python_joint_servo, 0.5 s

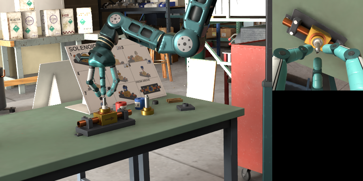R joints -2 13 100 34 -89 127, 479 76 131, 1 1 -100, -47 -88 -1, 23, tips 0 -20 152, 17 10 152, -17 10 152. Torso joints 845. Base. Camera -307 1404 444, 44 -88 -20, -90 -44 -5
arm.servo_j([-0.034, 0.220, 1.741, 0.596, -1.556, 2.209])
arm.gripper.move(0.023)
arm.move_thumb(0.000, -0.020, 0.152)
arm.move_index(0.017, 0.010, 0.152)
arm.move_middle(-0.017, 0.010, 0.152)
torso.move(0.845)
base.move(0.000, 0.000, 0.000)

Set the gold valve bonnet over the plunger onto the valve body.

arm.servo_j([0.081, 0.067, 1.979, 0.603, -1.468, 2.148])
arm.gripper.move(0.065)
arm.move_thumb(0.000, -0.041, 0.152)
arm.move_index(0.035, 0.021, 0.152)
arm.move_middle(-0.036, 0.021, 0.152)
